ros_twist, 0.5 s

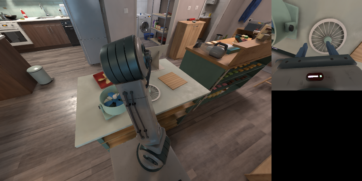R 457 -124 124, -1 -1 -100, 54 -84 1, 66. Base. Head -22 46. Camera -2 120 600, 64 -26 -72, -38 -93 0

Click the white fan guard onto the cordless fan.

twist: {linear: {x: 0.014, y: -0.119, z: -0.079}, angular: {x: 0.01, y: 0.00, z: 0.22}}
gripper: {position: 0.066}
cmd_vel: {linear: {x: 0.000, y: 0.000}, angular: {z: 0.000}}
head: {pan: 0.00, tilt: 0.00}
